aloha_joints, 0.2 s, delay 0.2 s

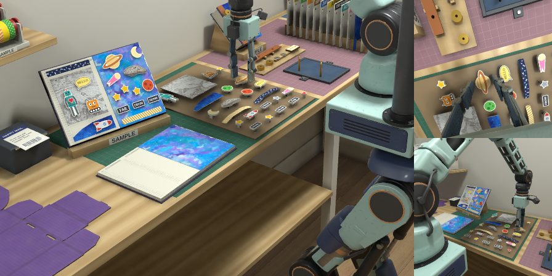R joints 4 45 -12 93 12 43 69, 554 -111 44, -1 0 -100, -100 0 1, 52. Torso joints 354. Base. Camera -633 1444 917, 57 -66 -49, -77 -63 -4
[0.066, 0.791, -0.202, 1.625, 0.210, 0.757, 1.206, 0.38, 0.354, 0.000, 0.000, 0.000]

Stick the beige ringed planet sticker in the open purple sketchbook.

[0.067, 0.800, -0.200, 1.626, 0.213, 0.745, 1.203, 0.38, 0.354, 0.000, 0.000, 0.000]
